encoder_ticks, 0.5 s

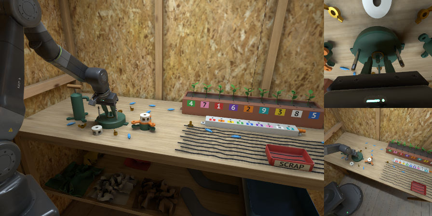R joints -24 33 93 3 32 -4, 577 167 917, 33 17 -93, -45 89 1, 32. Torso joints 412. Base. Camera 32 -677 1341, 69 62 -38, 67 -74 0
1773,2427,3101,2077,2414,1998,32,412,0,0,2048

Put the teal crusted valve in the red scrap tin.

1773,2428,3099,2077,2416,1997,0,412,0,0,2048
